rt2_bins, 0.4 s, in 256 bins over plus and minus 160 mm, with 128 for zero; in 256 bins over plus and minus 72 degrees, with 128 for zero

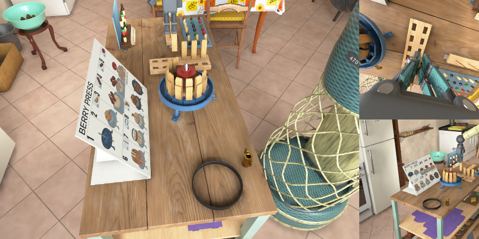R 650 -496 185, 0 0 -100, -24 -97 0, 8. Base. Camera 909 414 726, -19 -61 -77, -95 32 -1

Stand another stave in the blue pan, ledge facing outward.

0 112 195 171 128 127 74 255 128 128 128
